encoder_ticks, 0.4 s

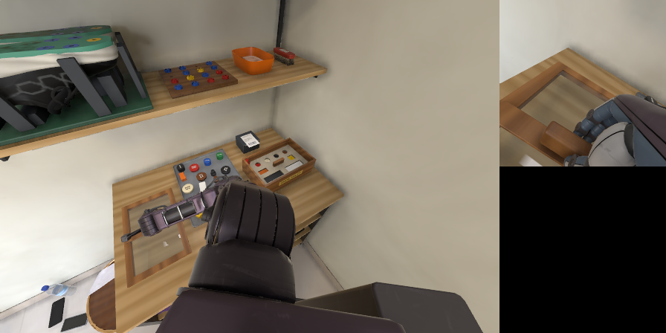R joints 14 41 -37 91 3 -66 98, 489 -297 82, 20 14 -97, 60 -80 0, 12, tips 14 26 104, 21 51 105, 6 51 105, -9 36 47, -18 35 42. Torso joints 896. Base. Head -83 49. Camera 61 -81 754, 8 -65 -75, -99 -12 0
2213,2515,1630,3088,2085,1293,3160,12,14,26,104,21,51,105,6,51,105,-9,36,47,-18,35,42,896,0,0,2048,1104,2602

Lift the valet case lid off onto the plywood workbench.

2222,2440,1616,2932,2026,1398,3173,0,16,44,97,18,42,102,5,42,101,-9,36,47,-18,35,42,896,0,0,2048,1104,2602
